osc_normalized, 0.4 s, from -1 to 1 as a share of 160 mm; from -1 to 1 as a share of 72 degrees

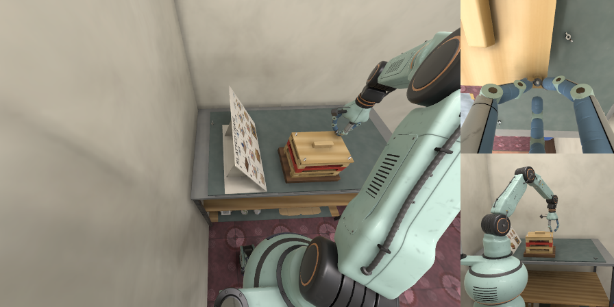R 481 -294 193, 1 0 -100, 89 -46 1, 22, tips 0 -16 146, 16 9 147, -20 11 146. Base. Camera 38 206 737, 54 -3 -84, -5 -100 0

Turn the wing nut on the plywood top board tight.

[-0.009, -0.002, 0.004, -0.001, -0.001, -0.171, 0.88, 0.000, -0.016, -0.001, -0.049, -0.011, -0.015, 0.000, 0.000, 0.000, 0.000, 0.000, 0.000]
